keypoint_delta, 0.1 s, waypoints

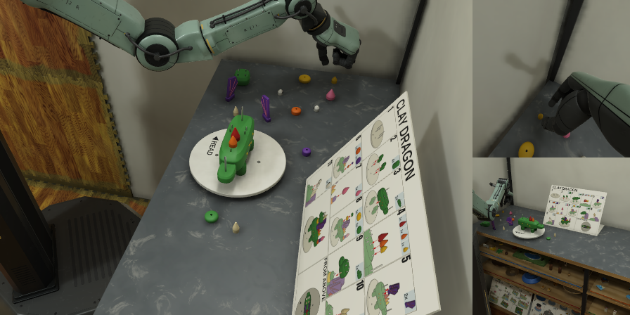R 268 632 1041, 2 94 34, 99 2 -10, 15, tips 19 32 148, 20 80 150, 8 52 90, -13 48 80. Base. Camera 715, 0 69 72, 100 1 0

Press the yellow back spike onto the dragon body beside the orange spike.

R511520514506501499498499501t501499500i500500500m500500500r500500500 B500500500
